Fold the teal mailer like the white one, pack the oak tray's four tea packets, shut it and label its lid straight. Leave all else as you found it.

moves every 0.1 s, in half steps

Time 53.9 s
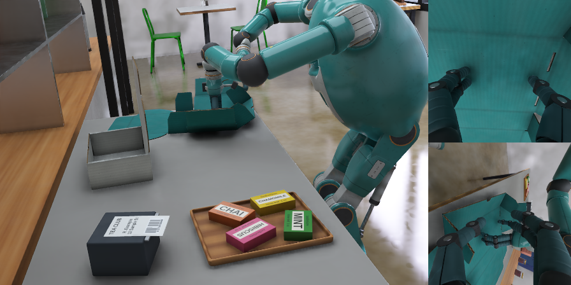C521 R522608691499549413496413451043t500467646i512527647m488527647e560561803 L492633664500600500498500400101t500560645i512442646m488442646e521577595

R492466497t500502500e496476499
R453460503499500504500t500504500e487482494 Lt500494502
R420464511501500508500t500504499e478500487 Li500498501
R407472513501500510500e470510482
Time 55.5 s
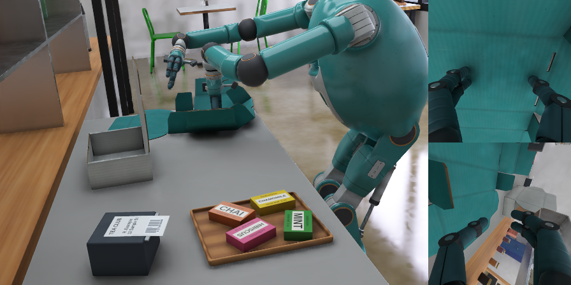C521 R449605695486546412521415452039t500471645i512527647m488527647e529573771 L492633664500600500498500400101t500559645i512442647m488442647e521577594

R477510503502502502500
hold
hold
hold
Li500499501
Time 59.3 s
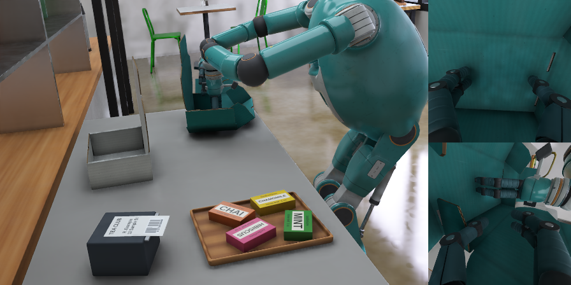C521 R482612692491549413512414451038t500472646i512527647m488527647e544573790 L492633664500600500498500400100t500559645i512441647m488442647e521577594

R498508500498500498500
Li500501501
L500526498
Rt500497500 L500490500
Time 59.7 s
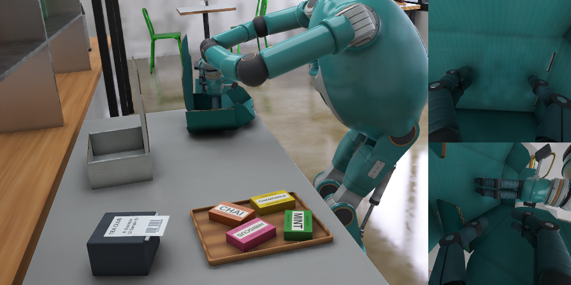C521 R482612692491548413511414451039t500472645i512527647m488527647e544573790 L492633663500600500498500400099t500558646i512441647m488442647e521577594

Rt500496500 L500446500
L498406502t500499500i500501500
L500394500t500505499e488440498
L505402497e488438496
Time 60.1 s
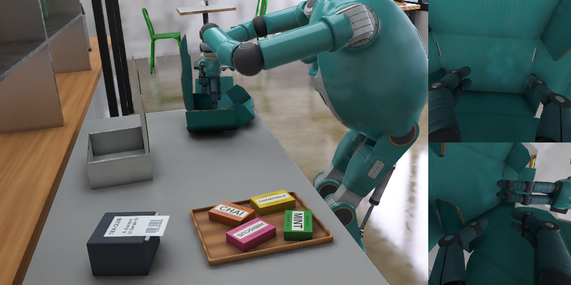C521 R482612692491548413511414451039t500471645i512527647m488527647e544573790 L492614663499600500498500400097t500556646i512442647m488441647e519569594

Rt500496501 L508408489t500504499e494428485
L523430465500500498500e506444460
L536450447e517456440
L528480458e515476454
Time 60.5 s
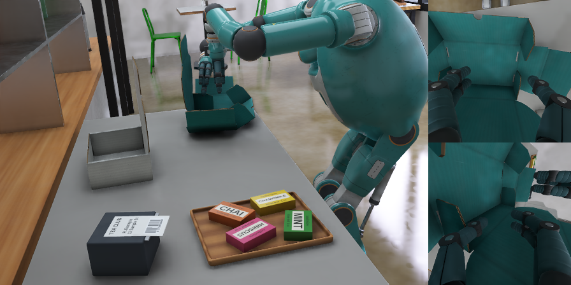C521 R482612692491548413511414451039t500471646i512527647m488527647e544572790 L498600655499600500498500400100t500559645i512442647m488441647e520556586

hold
hold
hold
hold
hold
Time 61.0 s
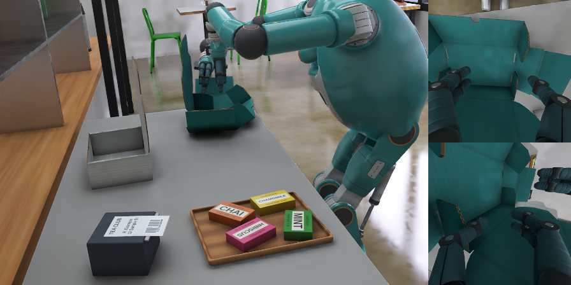C521 R482612692491548413511414451039t500471646i512527647m488527647e544572790 L498600655500600500498500400100t500559645i512442647m488441647e521555584

hold
L498504500
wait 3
Lt500501500i500499499
Lt500505501i500495500m500496501
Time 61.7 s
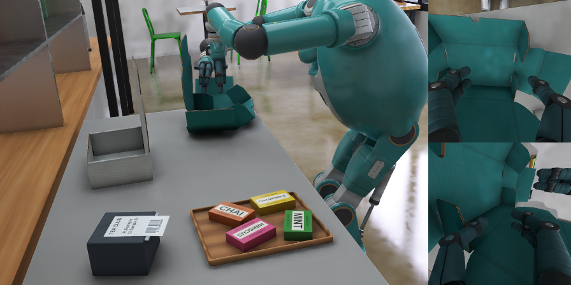C521 R482612692491548413511414451039t500471646i512527647m488527647e544572790 L498600655500600500498500400101t500559645i512442647m488441647e521555584

Lt500508502i500489501m500490501
Lt500511501i500486500
Lt500511499i500490499m500490499
Lt500507499i500495499
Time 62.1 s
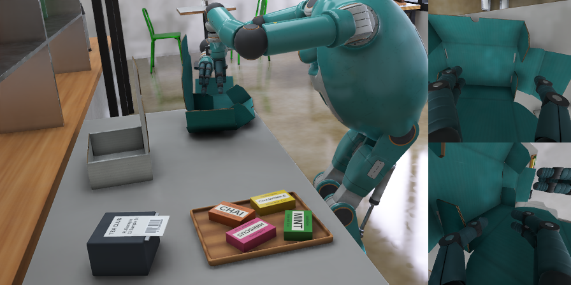C521 R482612692491548413511414451039t500471646i512527647m488527647e544572790 L498600655500600500498500400126t500573646i512428647m488429647e521555584

Lt500504499
Rt500496500
Lm500499500
L502502498t500494500i500505500m500505500
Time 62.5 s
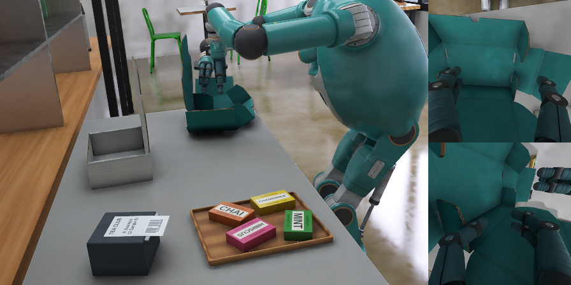C521 R482612692491548413511414451039t500471645i512527647m488527647e544572790 L498600655500600500498500400126t500575645i512427646m488426647e521555584

L509504493t500494500
L514506490t500495500i500505500m500505500
Rt500495501 L516508488500500498500t500496500i500505500m500504500
L516508488i500505500m500504500
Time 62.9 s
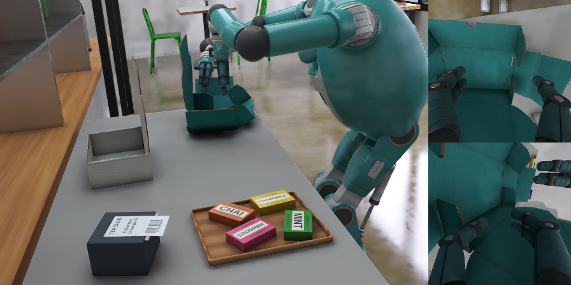C521 R482612692491548413511414451039t500471645i512527647m488527647e544572790 L501601652501600500498500400116t500567646i512434647m488434647e522556582

L514508490t500497500i500505500m500504500
L514508490500500498500t500497500i500504500m500504500
L516508490t500497500i500504500m500504500
L516508490t500497500i500504500m500504500
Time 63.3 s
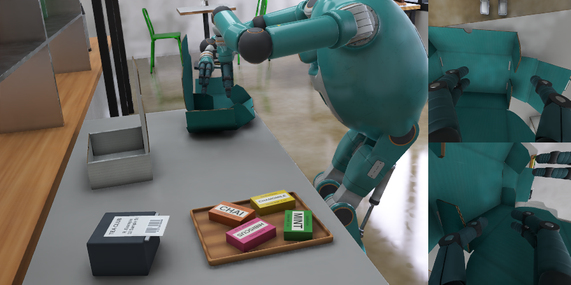C521 R482612692491548413511414451039t500471645i512527647m488527647e544572790 L505603650501600500497500400107t500563646i512440647m488439647e523557579

L514506490t500497500i500505500m500504500
L514506490500500498500t500497500i500505500m500504500
L516508490t500497500i500505500m500504500
L514508488t500497500i500505500m500504500
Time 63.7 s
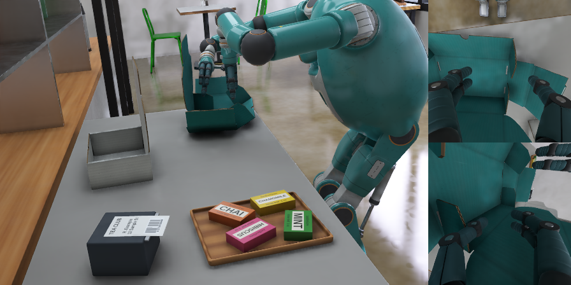C521 R482612692491548413511414451039t500471645i512527647m488527647e544572790 L508604648502600500497500400098t500559646i512446647m488444647e525558576

L514508488t500497500i500505500m500504500
L514508490500500498500t500497500i500505500m500504500
L516508490t500496500i500505500m500504500
L514508488t500496500i500505500m500504500
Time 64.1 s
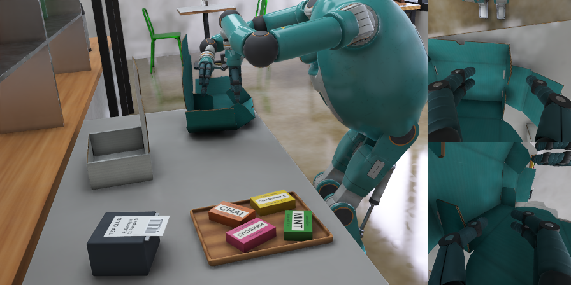C521 R482612692491548413511414451039t500471645i512527647m488527647e544572790 L512606645503600500498500400088t500555646i512451647m488448647e526559573

L514508488t500496500i500505500m500504500
L514506490498500498500t500496500i500505499m500505500
L516506490t500496500i500505497m500505500
L516508490t500496500i500506494m500505500
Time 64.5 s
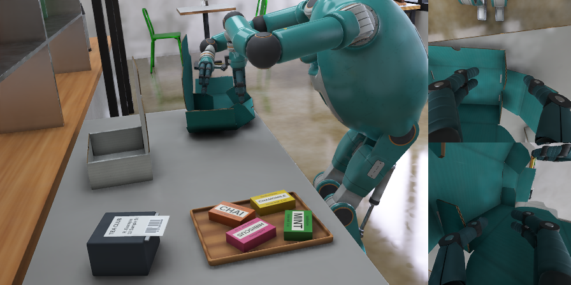C521 R482612692491548413511414451039t500471645i512527647m488527647e544572790 L515607643504600500497500400078t500551646i512458645m488454647e528559571

L514508488500500498500t500496499i500505493m500505497
L514508488t500496499i500504493m500505495
L514508490t500496499i500504493m500505493
L516506490t500496497i500504493m500504493
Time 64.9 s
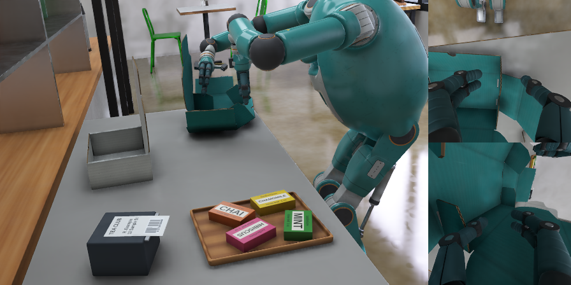C521 R482612692491548413511414451039t500471645i512527647m488527647e544572790 L518609640504600500497500400065t500546645i512465635m488461641e530560568

L516506490500500498500t500494494i500504494m500504493
L516508490t500494493i500504496m500504493
L514508490t500495493i500505498m500505493
L514506490t500496494m500505496
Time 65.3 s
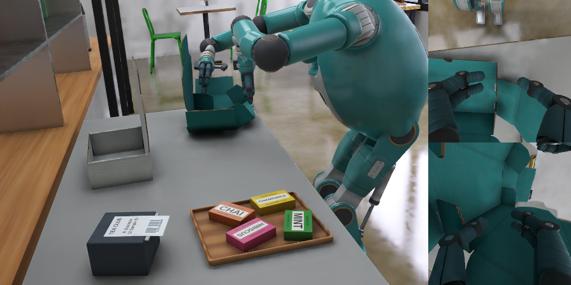C521 R482612692491548413511414451039t500471645i512527647m488527647e544572790 L522610638505600500497500400052t500538636i512470630m488467632e532560565

L514506488500500498500t500496494i500505500m500505498
L511506492t500496494i500505500m500504499
L505504497t500496496i500505500m500505499
Lt500496498i500505500m500505500
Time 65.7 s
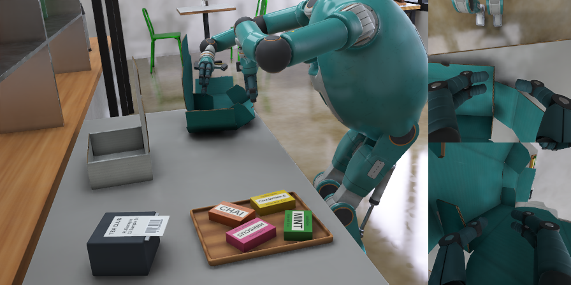C521 R482612692491548413511414451039t500471645i512527647m488527647e544572790 L524611637506600500497500400041t500533629i512476630m488473630e533561563

Lt500496500i500505500m500505500
Li500505500m500505500
Lt500494500i500505500m500505500
Lt500494500i500505500m500505500
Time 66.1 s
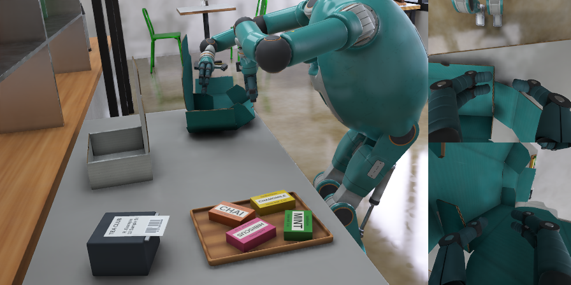C521 R482612692491548413511414451039t500471645i512527647m488527647e544572790 L524611637506600500497500400030t500527630i512482630m488479630e533561563

L500498500t500495500i500505500m500505500
Lt500495500i500505500m500505500
Lt500495500i500505500m500505500
Lt500495500i500505500m500505500
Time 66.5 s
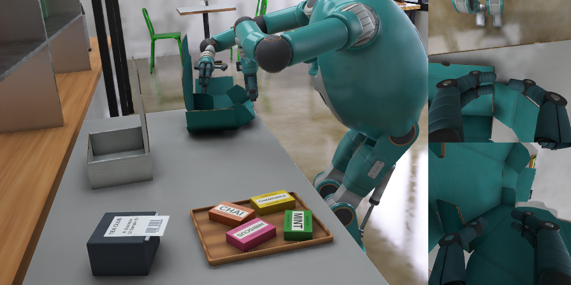C521 R482612692491548413511414451039t500471645i512527647m488527647e544572790 L524611637506600500497500400018t500521630i512488630m488484630e533560563

Lt500495499i500505500m500505500
Lt500495499i500505500m500505500
Lt500495500i500505500m500505500
Lt500496500i500505500m500505500
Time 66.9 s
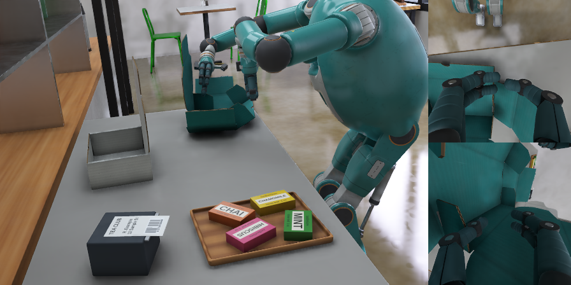C521 R482612692491548413511414451039t500471645i512527647m488527647e544572790 L524611637506600500497500400006t500515629i512494631m488490631e533560563

Lt500495500i500503500m500505500
Lt500495500m500505500
L492508499t500495500
L484522498t500495500
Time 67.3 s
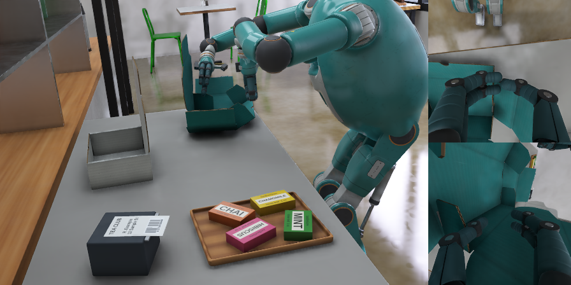C521 R482612692491548413511414451039t500471646i512527647m488527647e544572790 L523612636506600500498500400000t500509630i512496630m488495631e533561563

L480530497t500495500
L478532497500500502500t500499499i500502499m500502499
L476520497t500495496i500505497m500505497
L474504498499500504500t500491493i500509495m500509495
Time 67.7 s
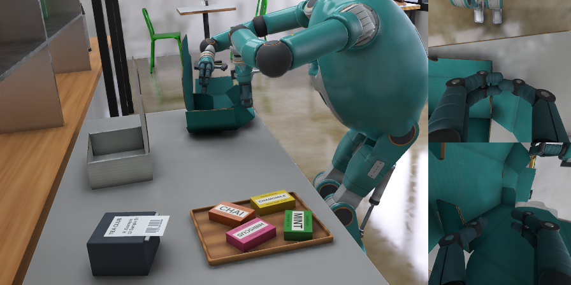C521 R482612692491548413511414451039t500471646i512527647m488527647e544572790 L518617636505600500498500400000t500506628i512498629m488498629e534564563

L465496501499500508500
L455496502499500508500t500496497i500504498m500503498
L443498502499500506500t500500501i500499501m500499501
L437504501t500502501i500498501m500498501
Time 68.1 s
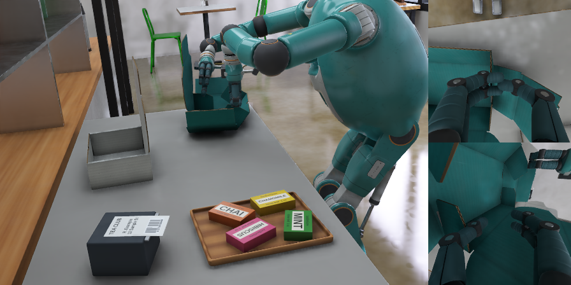C521 R482612692491548413511414451039t500471646i512527647m488527647e544572790 L508616636500600500497500400000t500506628i512498630m488498629e532563565

L437510501
L441514502
L447516501
Rt500496500 L451520501t500499500e490502515
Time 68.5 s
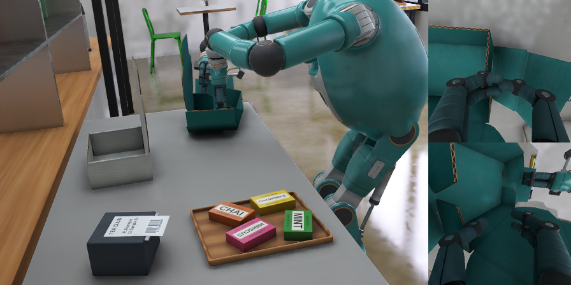C521 R482612692491548413511414451039t500471646i512527647m488527647e544572790 L496618637500600500497500400000t500507628i512498629m488497630e529564569

L458522500
L465524501
L474522500
L484518500
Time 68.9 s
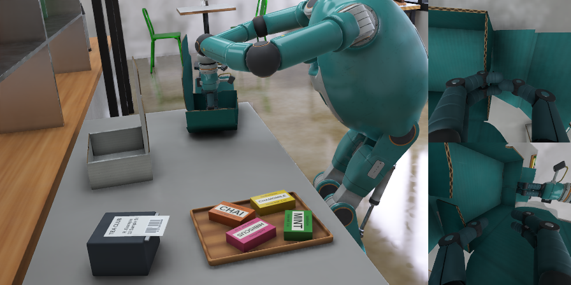C521 R482612692491548413511414451039t500471645i512527647m488527647e544572790 L489622637500600500498500400000t500506629i512497629m488497630e527565572

Rt500495501 L492514501
hold
L502506500
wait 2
L502508500
Rt500495501i500501500m500501500 L502514500
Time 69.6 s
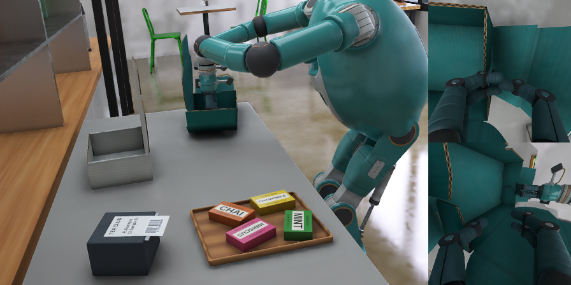C521 R482612692491548413511414451039t500471645i512527647m488527647e544572790 L488623637500600500498500400000t500506629i512497629m488497629e527566573

R501488508508502503500t500486500i500510500m500510500 L502516500
R506458517523504507500t500483500i500511500m500511500 Li500500501m500500501
R515444538531506508500t500489500 L504514501
R527460566535508509500t500500499i500504500m500504500e537406540 L504514503
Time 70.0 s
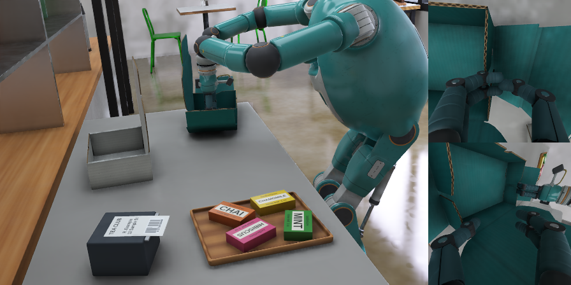C521 R483605696486560421513422439064t500456646i512537647m488537647e546561793 L488623637500600500498500400000t500506629i512497629m488498628e527566573

R535478584535510509500t500504500e553416542 L503514507
R536482588535508511500t500504500e557430536 L503514507
R536482588535508509500e562438533
R537484584535508509500
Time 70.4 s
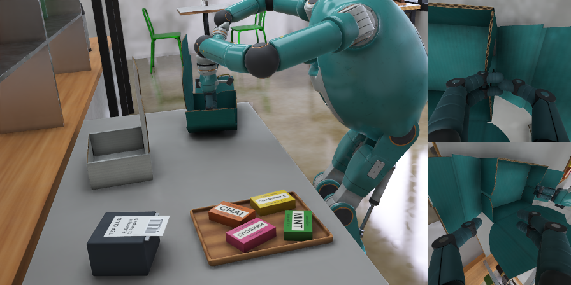C521 R491602716476577440513442420061t500460646i512538647m488538647e558545802 L488623639500600501497501400000t500507629i512498629m488498628e527566574

R526484562527506508500t500501500 L502514498
R512496528
hold
hold
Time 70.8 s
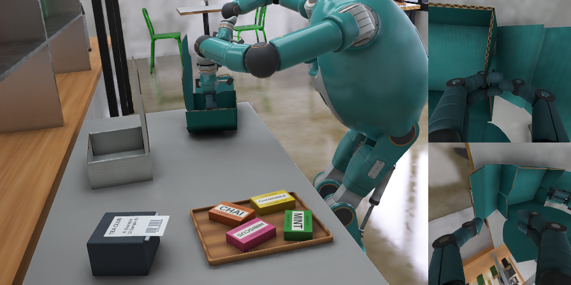C521 R495600724472582451513452413060t500461646i512538647m488538647e565540804 L488623639500600501497500400000t500507629i512498629m488498628e527566574

hold
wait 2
R498498498
hold
R498498498
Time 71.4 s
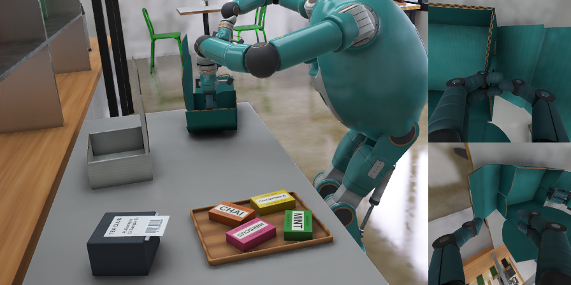C521 R495599724472582451513452413060t500461646i512538647m488538647e564540804 L488623639499600501497500400000t500507629i512498629m488498628e527566574

hold
hold
R501514536502500500500
R504526573504500501500
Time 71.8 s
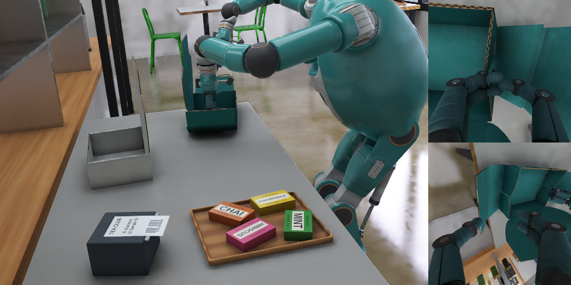C521 R495601729472583451513453413060t500461646i512538647m488538647e566540805 L488623639500600501497501400000t500507629i512497629m488498628e527566574

R505530592504502499500
R504530585504502499500
R501536563502500500500
R499546536498498500500
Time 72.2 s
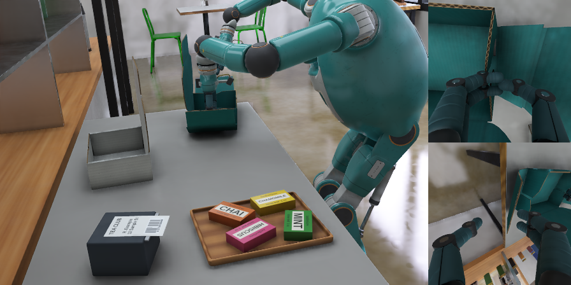C521 R496608745472583453513454412060t500461646i512538647m488538647e575538808 L488623639499600501497501400000t500507629i512497629m488498628e527566574

R499554508494498499500
R498562488492498501500
R495564479490496501500
R495556477490496501500
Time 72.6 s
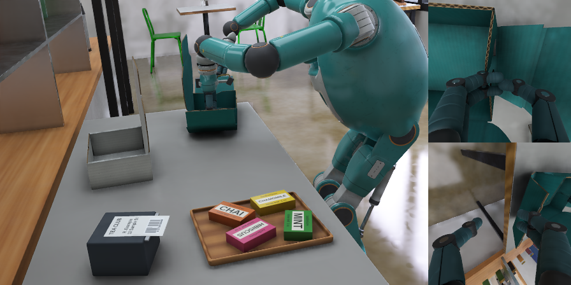C521 R496621742473580446515448416060t500461646i512538647m488538647e572544808 L488623639499600501497500400000t500507629i512498629m488498628e527566574

R497518467e480510495
R498476457
R498452445
R499450435
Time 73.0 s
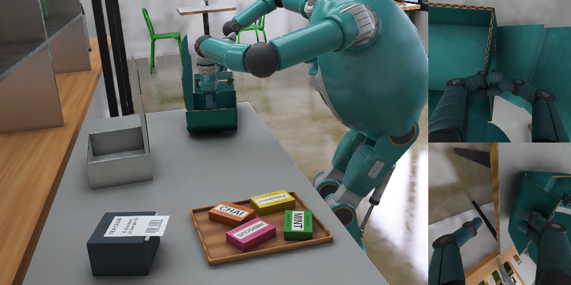C521 R496616732473579445516447416060t500461646i512538647m488538647e568544807 L488623639499600500497500400000t500507629i512497630m488498628e527566574

R498454427 L502518498
R497460421 L502522498
R496474415 L503526496
R496486417e445508472 L503530494
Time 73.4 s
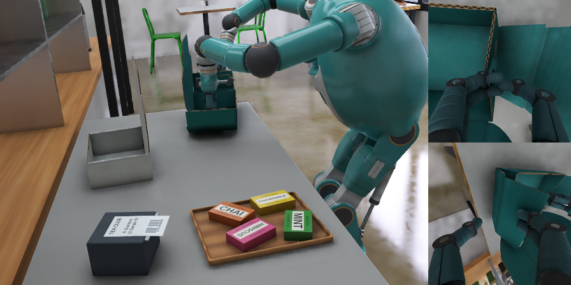C521 R495608715473579445516448416059t500461646i512537647m488538647e560545803 L488623639499600501497501400000t500507629i512498629m488499628e527566574

R496496427498500498500
R497504437500500498500
R497512449512504498500i500502500 Li500500501
R500518458524508499500
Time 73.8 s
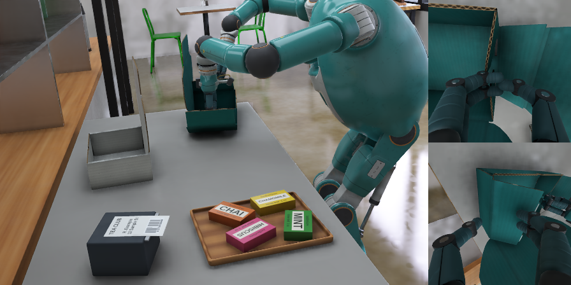C521 R495610703473583451513452413059t500461646i512536646m488538647e549547796 L488623640499600501497501400000t500507628i512498629m488499627e527567574

R501524466528510500500i500503500
R500530472531510498500
R499534482531510498500i500504500
R500536488531510498500
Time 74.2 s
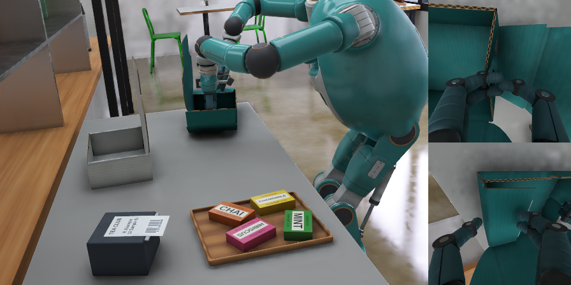C521 R496616699470591472507472404060t500461646i512538646m488538647e538549786 L488623640499600502497502400000t500507628i512498629m488499627e527567574

R501538492531510498500 Lt500501500
R501538496531510498500i500502501 Lt500501500m500498502
R499538504533510499500i500501501 Lt500500501
R501534508531510498500t500503500m500497500e467502447 Lt500499500m500498503
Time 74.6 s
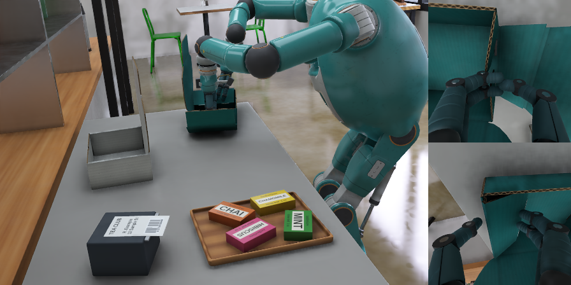C521 R496623699469595495500495400061t500461646i512541647m488538647e529551775 L488623639499600502497502400000t500507628i512498629m488499627e527567574

R500522502526510500500t500505499i500495499m500496499
R499512494522508499500t500506499m500496499
R499508492518506499500t500506500i500494500m500495500
R499508494518504499500t500505500i500495501m500496500
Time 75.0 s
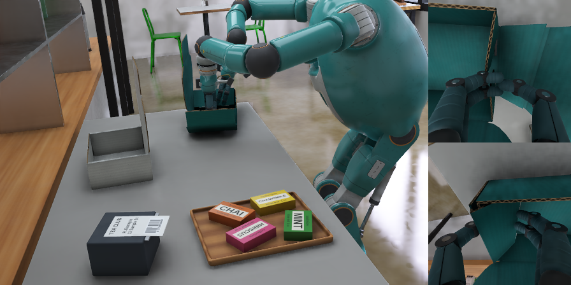C521 R497625699470595511494510401049t500468645i512536646m488533646e523551765 L488623639499600502497502400000t500507628i512498629m488499627e527567574

R498508498518506499500t500504500i500495501m500495500
R498506498518506499500t500504500i500495500m500495500
R498506498516504500500t500504499i500495499m500495499
R498508500514504500500t500504499i500494499
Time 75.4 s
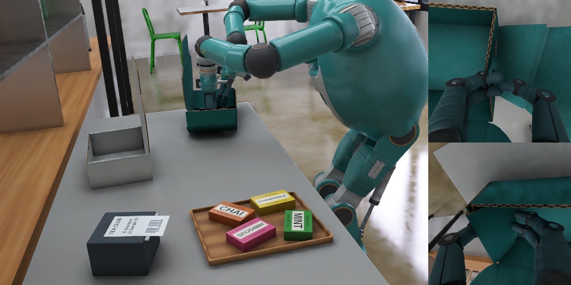C521 R497626699470592524490523403041t500471645i512532646m488527646e520551757 L488623639499600502497502400000t500507628i512498629m488499627e527567574

R498508500510504499500t500505499i500494500m500496500
R498510500t500506499i500494500m500496500
R496510501t500506499i500493499m500496500
R495510503498498500500t500508499i500493499m500495499
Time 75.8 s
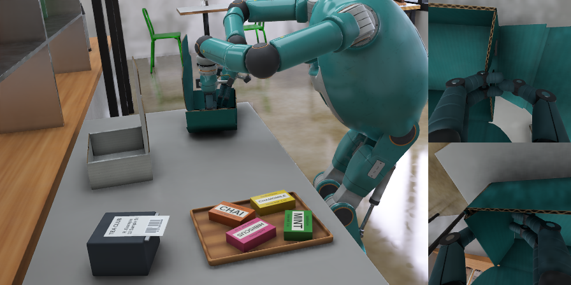C521 R497628699471592528489526404034t500475644i512528646m488524646e519552754 L488623640499600502497501400000t500507628i512498629m488499627e527567574

R493510505494498499500t500508498i500493499m500495499
R491508509492498499500t500509498i500493499m500494499
R493506509492498501500t500509498i500492499m500493499
R495506507494498501500t500508498i500492498m500492498
